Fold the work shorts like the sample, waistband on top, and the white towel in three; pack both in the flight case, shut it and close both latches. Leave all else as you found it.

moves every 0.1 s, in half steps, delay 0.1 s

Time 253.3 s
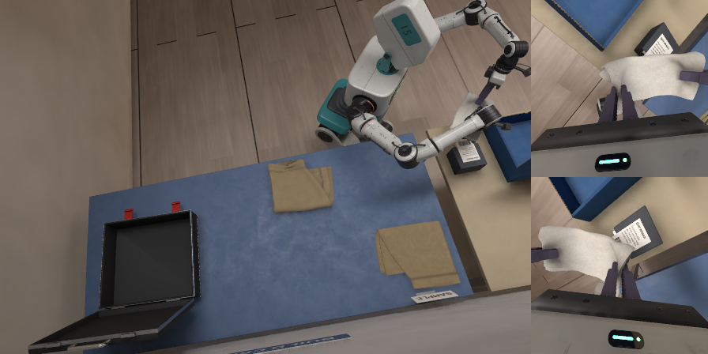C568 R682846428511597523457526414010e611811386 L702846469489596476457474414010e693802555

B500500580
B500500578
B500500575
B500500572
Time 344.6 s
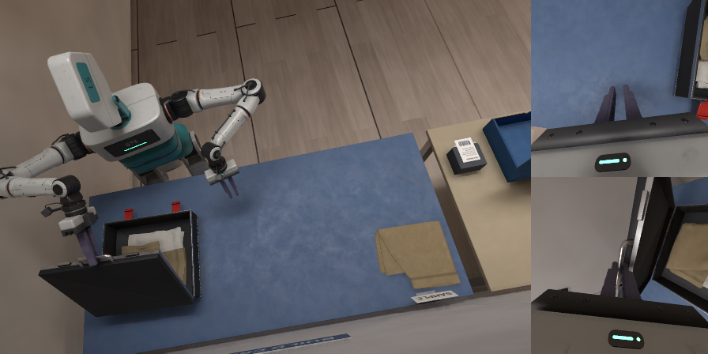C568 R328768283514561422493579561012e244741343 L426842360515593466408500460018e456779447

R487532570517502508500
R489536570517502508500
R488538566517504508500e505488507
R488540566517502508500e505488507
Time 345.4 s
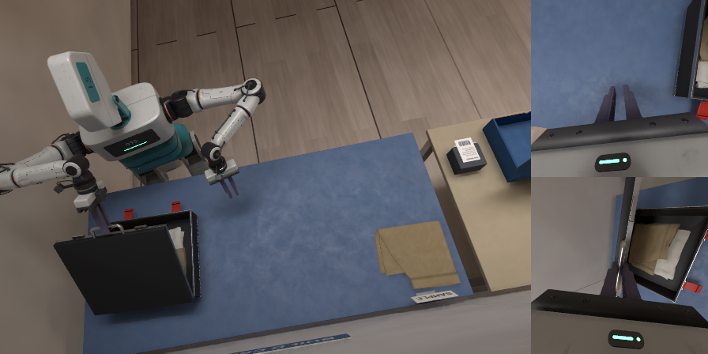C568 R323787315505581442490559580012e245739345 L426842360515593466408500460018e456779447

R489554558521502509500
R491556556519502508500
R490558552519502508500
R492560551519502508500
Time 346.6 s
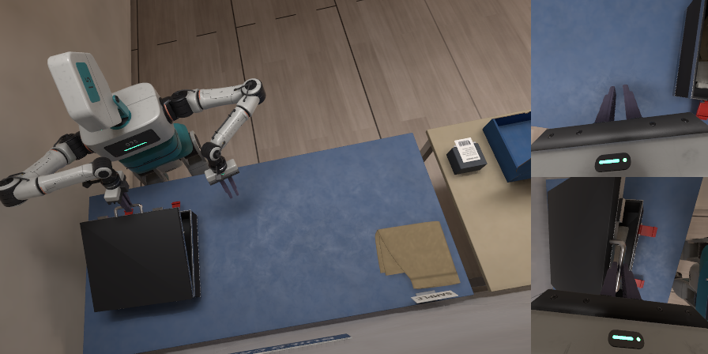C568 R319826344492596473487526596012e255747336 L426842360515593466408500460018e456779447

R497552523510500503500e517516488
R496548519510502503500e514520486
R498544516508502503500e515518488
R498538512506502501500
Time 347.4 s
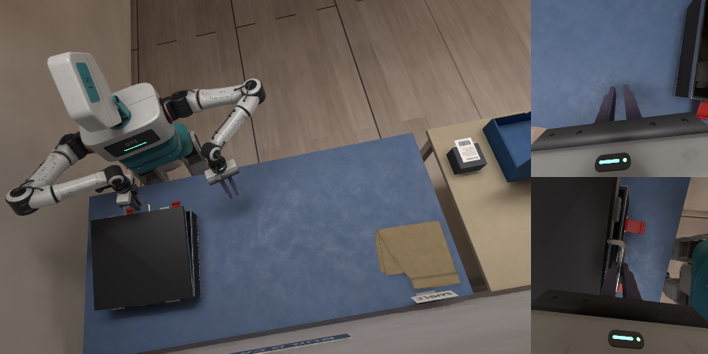C568 R318842350490598483486516598012e260754332 L426842360515593466408500460018e456779447

R500500502
hold
R500500502
R499506504
R499514506502502500500
R499522506504502501500
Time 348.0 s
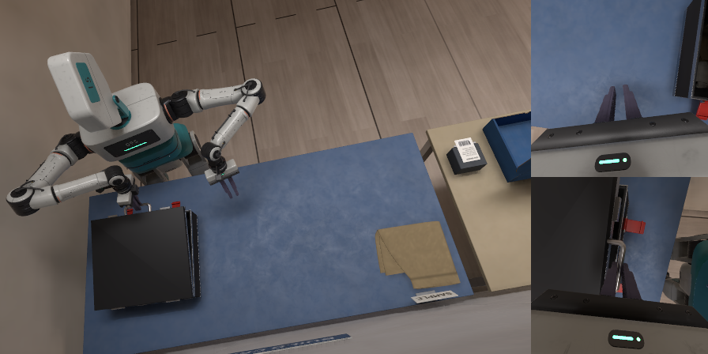C568 R318843350490598483487516598012e260754331 L426842360515593466408500460018e456779447

R499526508506502501500
R499530508506500501500
R499534510
R499536508504502501500
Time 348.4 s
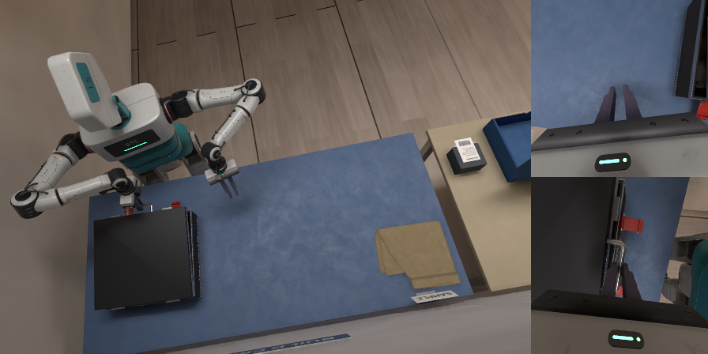C568 R318851352489598486486513598012e262758329 L426842360515593466408500460018e456779447

R499536508506502501500
R499536508506502501500
R499534508506502501500
R499532508
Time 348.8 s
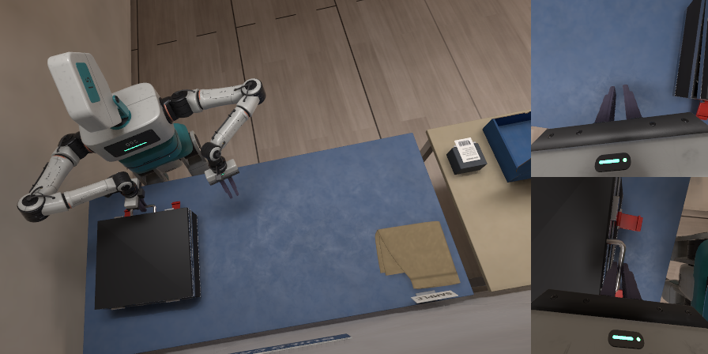C568 R318858353488599489486510599012e265764327 L426842360515593466408500460018e456779447

R499530506504502501500
R499524506e510510497
R499522506e508508497
R499522506e506512497
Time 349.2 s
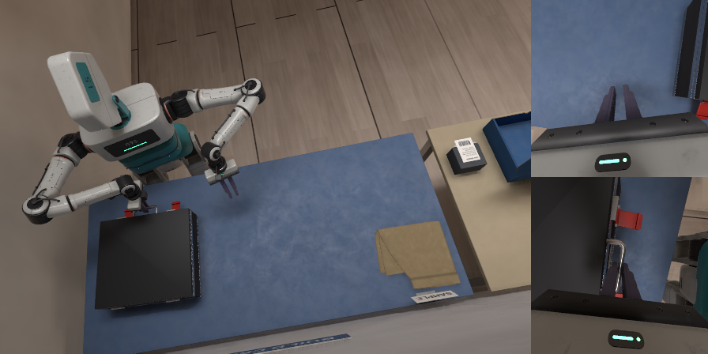C568 R318862353487599489487509599012e266765327 L426842360515593466408500460018e456779447

Re504512498
hold
R497514508
R497514508504500500514
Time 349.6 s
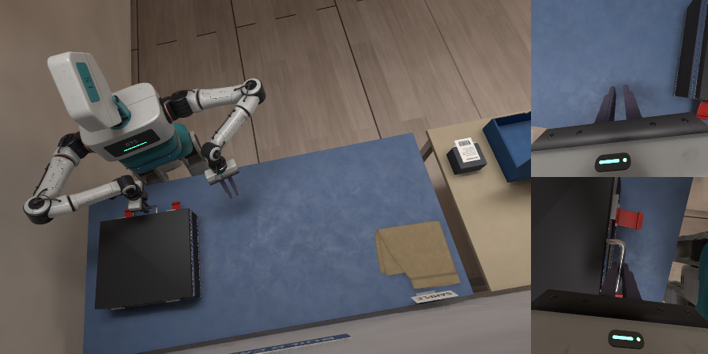C568 R318863353487599489487509599012e266766327 L426842360515593466408500460018e456779447

R499508506
R499502506
R499500506
R500498504
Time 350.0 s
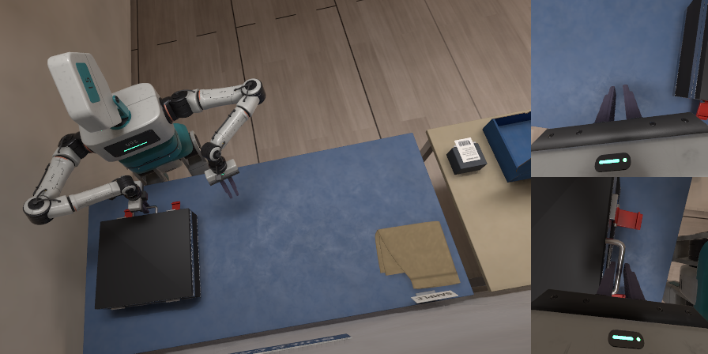C568 R317863354487599491486508599026e266766327 L426842360515593466408500460018e456779447

R500486500
R500470500
R500454502
R499444504
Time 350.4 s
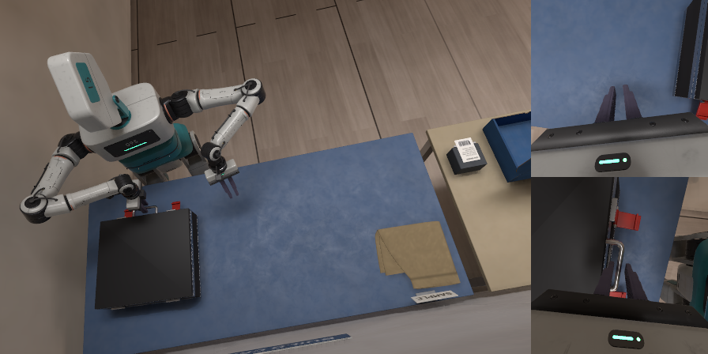C568 R317857354488599491487507599026e263763328 L426842360515593466408500460018e456779447

R495440507
R493442509
R495452507e488470514
R495464507
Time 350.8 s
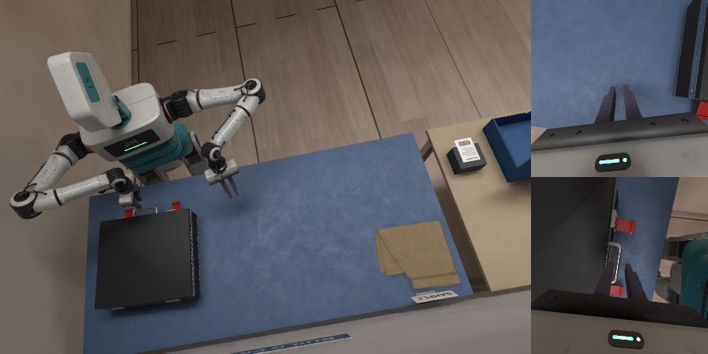C568 R316844355488599491486507599026e259756331 L426842360515593466408500460018e456779447

R497482504
hold
hold
hold
R500500500
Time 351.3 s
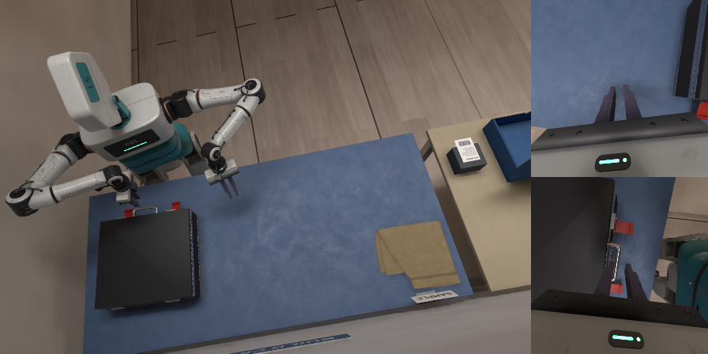C568 R316842356487599491486507599026e259754331 L426842360515593466408500460018e456779447

B497500498
B489500494
B477500489
B465500484
B455501478
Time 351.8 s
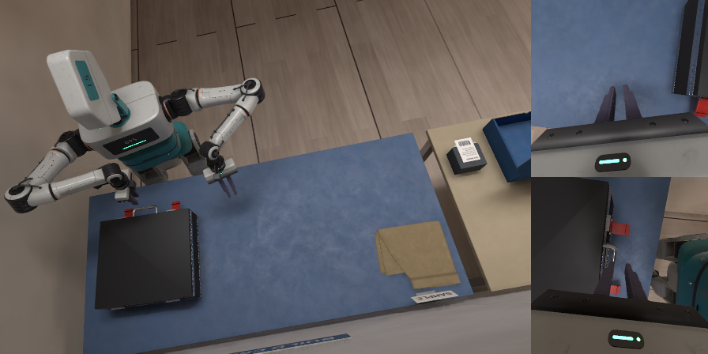C568 R311842362487599492489507599026e252755342 L422842364514593466407500462018e453779451

L498498500 B447502474
B441502472
B438501470
R498498500500502500500 B438501470
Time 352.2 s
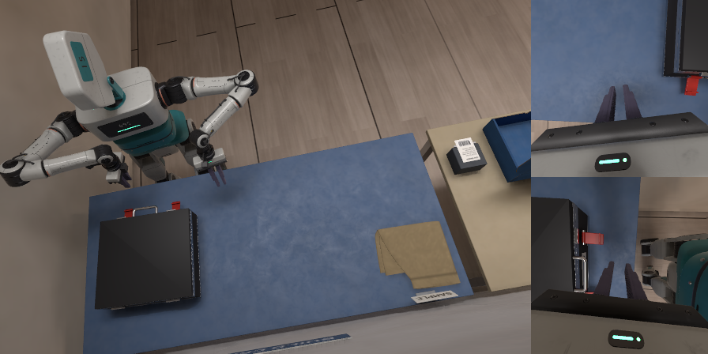C568 R298842386486599493497507600026e236755372 L408842378511593465405500470018e445779463

B440502471
B444502472
B450501475
B458501480
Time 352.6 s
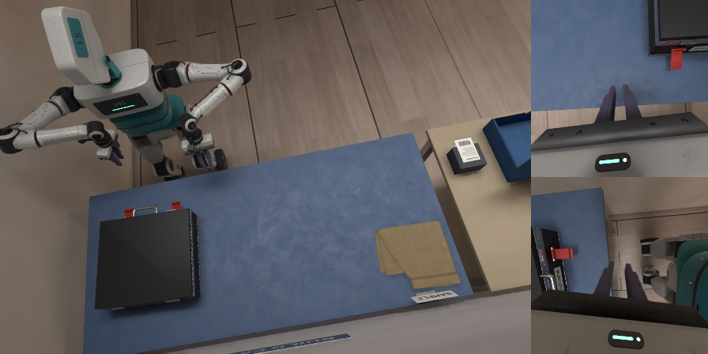C568 R285842413486599494507507600026e223755404 L394841396508593464402500479018e439779476

R502502498 B468501485
L502502500 B480500490
B492500495
hold
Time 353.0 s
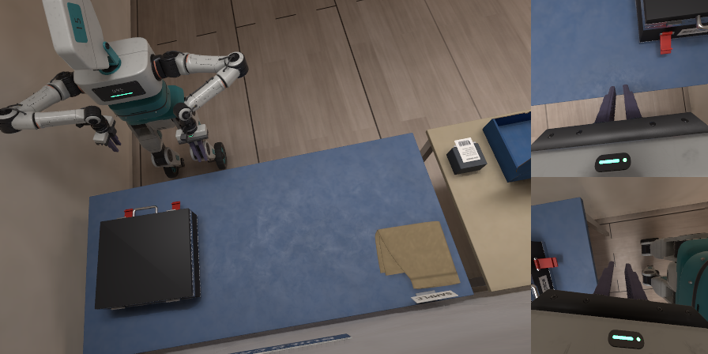C568 R280842427486599494511507599026e218754416 L388841405507593463401500483018e437779482

hold
hold
hold
L500500500
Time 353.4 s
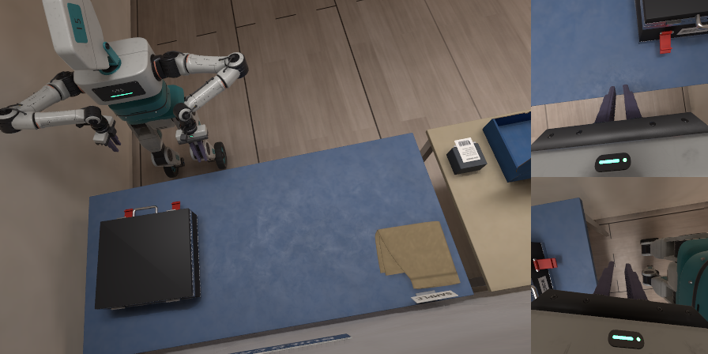C568 R280842426486599495511507599026e219755416 L388842404507593463401500483018e437779481

hold
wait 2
R500502500 L500502500
R500512500e500512500 L500512500e500512500
R500526500e500526500 L500526500e500526500
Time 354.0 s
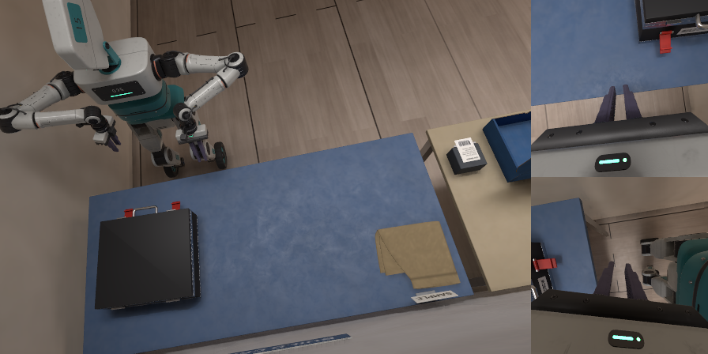C568 R280843426486599495511507599026e219756416 L388843404507593463401500483018e437780482

R500538500e500538500 L500538500e500538500
R500548500e502544498 L500548500e500544500
R500552500e502546498 L500550500e500544500
R500548500e502544498 L500546500e500542500
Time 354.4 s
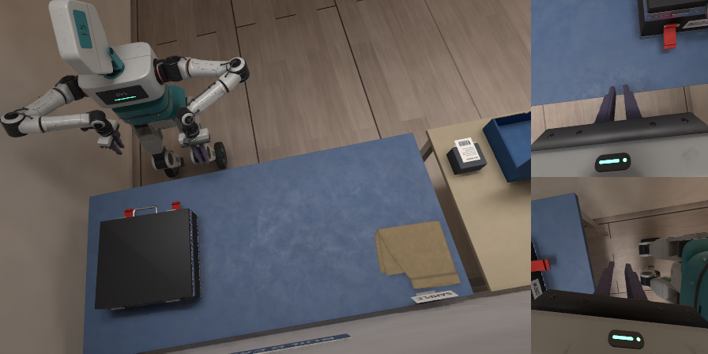C568 R280853426486599495511507599026e219765415 L388853404507593464401500483018e437789482

R500538500e500540500 L500538500e500540500
R500536500e498538500 L500536500e500538500
R500536500e498538500 L500538500e500538500
R500538500e498538500 L500538500e500538500
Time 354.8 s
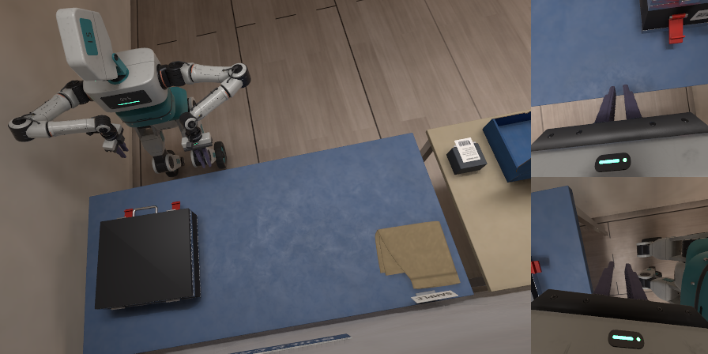C568 R280863426486599495511507599026e219774415 L388863404507593463401500483018e437798482

R500538500e500538500 L500538500e500540500
R500538500e500538500 L500538500e500538500
R500538500e500538500 L500538500e500538500
R500536500e498538502 L500536500e500538500
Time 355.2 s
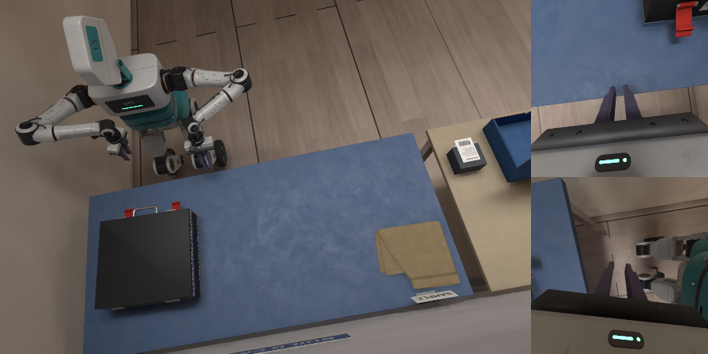C568 R280871426486599495511507599026e219783415 L388870404507593463401500483018e437806482

R500526500e497534504 L500528500e500536500
R500512500e497518504 L500514500e500522500
L500502500
hold
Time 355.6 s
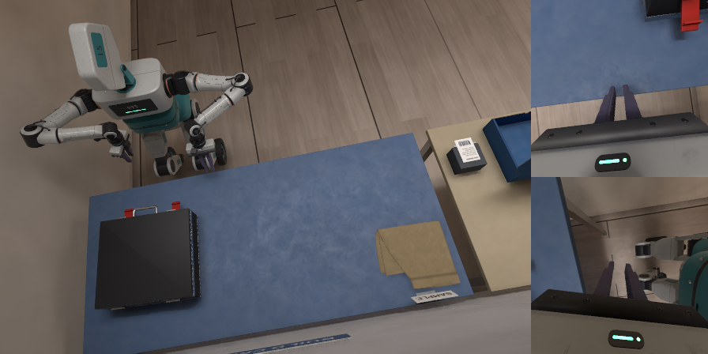C568 R280874426486599495511507599026e219787416 L388874404507593463401500483018e437811482

hold
hold
R500502484494498499474 L481502494496500500482
R502504468488496498500 L460504489494500499500
R502504455483494496500 L444504485490502497500
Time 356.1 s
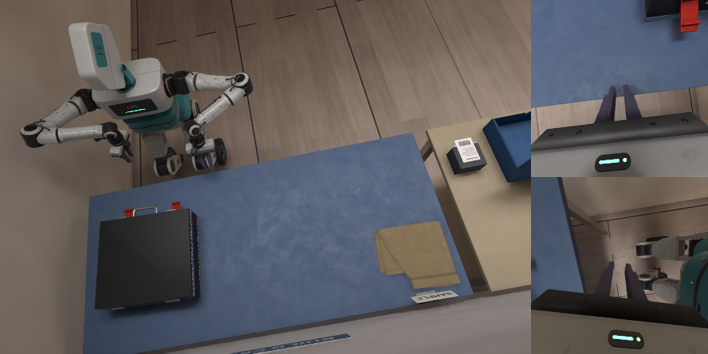C568 R280875424486599491510510599026e218787416 L385874403506592462401500483018e436810478

R505504445479492497500 L433504482488502498500
R506506435475490495500 L427504477486502498500
R507508429471490496500 L422506473482502498500e464484424
R505508429471490496500 L424508471482502498500e458486423
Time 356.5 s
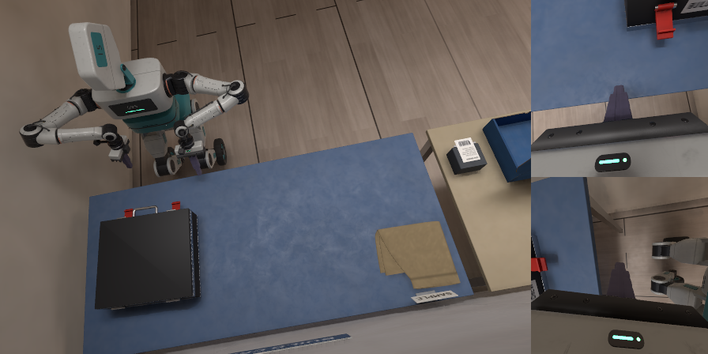C568 R281876411490596474504526596000e217788416 L370875399508588453401501484000e430807463

R507506431471490494500 L430508469482502498500e456496425
R507508431469490494500 L437510468482502498500e453502431
R508508433469488494500 L444508469482502498500
R508508436469488494500e498510496 L452510470484502498500
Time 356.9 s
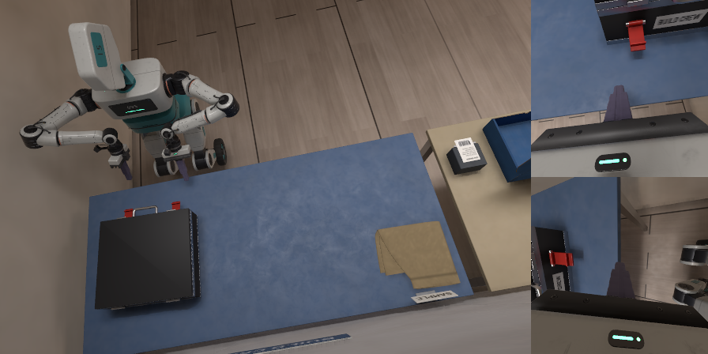C568 R282878395496588453498547588000e216790416 L355877392509580441401500485000e419807447

R508508438469490494500 L460510469482502498500
R511508440471490494500 L468510468482502498500
R509508442471490494500 L476510469481502496500
R507508443471490496500 L484510470483502496500
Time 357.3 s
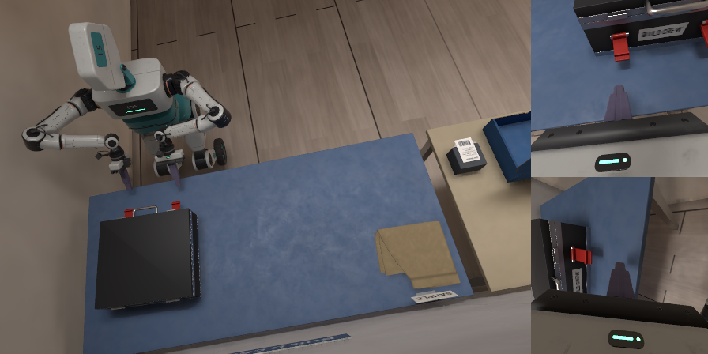C568 R284879381504575434494566575000e216794414 L346879385510571430401500486000e411811438

R509510446475490495500 L492512471486502498500
R508514453484494498500e505518491 L502516466490502499500
R506518455494498499500 L505520461
R507516459 L507518459e496502497
